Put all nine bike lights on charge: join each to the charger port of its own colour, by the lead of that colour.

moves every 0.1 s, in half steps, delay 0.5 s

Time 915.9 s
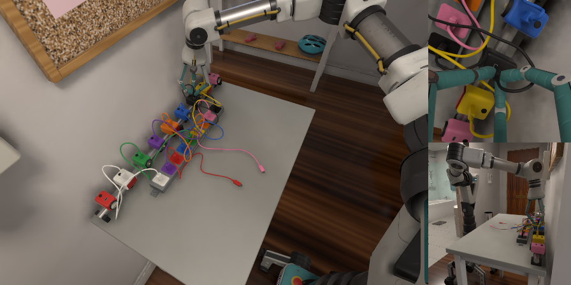C552 R474645426485599506414484549001t500489697i503503695m496503696e574557402

hold
hold
hold
R502500498
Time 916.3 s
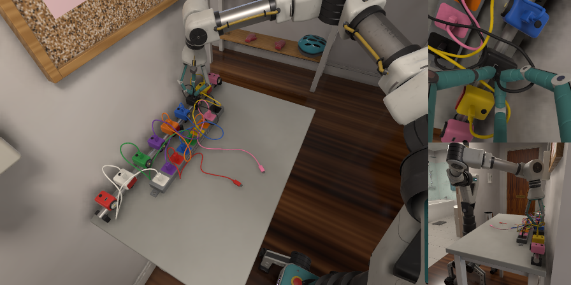C552 R474645426485599506414484549001t500489697i503503695m496503696e574557402

R501502496
R501504496
R501504496
R501506496
hold
R502506498
R502506498t500540480
hold
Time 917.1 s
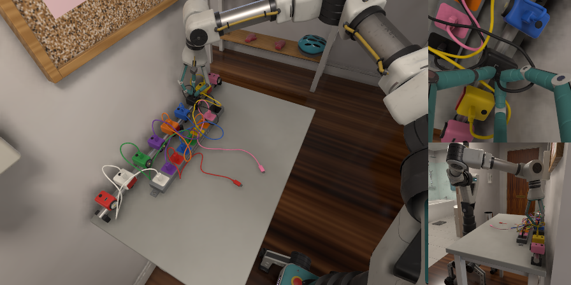C552 R474646426485599506414484549001t500489697i503503695m496503696e574558403

hold
R502508498
R503510495
R503514495
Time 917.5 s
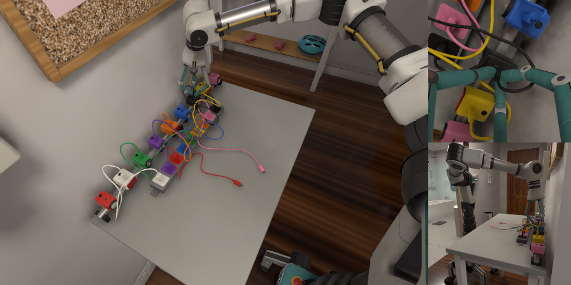C552 R474646426485599507414484549001t500489697i503503695m496503696e574558403

R503518495500500498500e492504499
R504520497
R503520495
R505522495
R505524495
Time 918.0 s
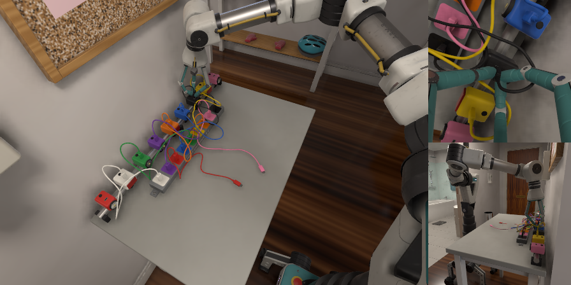C552 R474647426485599507414484549001t500489697i503504695m496504696e574558403

hold
R504522497
hold
hold
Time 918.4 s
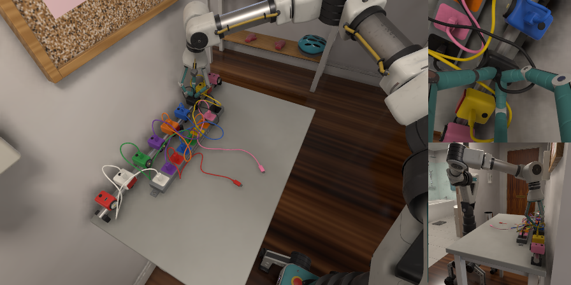C552 R474648426485599507414484549001t500490697i502504695m496504696e574558402

R500508498t500537481i460473472m541473471
R498496498t500528488i470479482m531479481
R498494498t500509498i493492497m508492496
R498494498t500495502i510503503m491503503
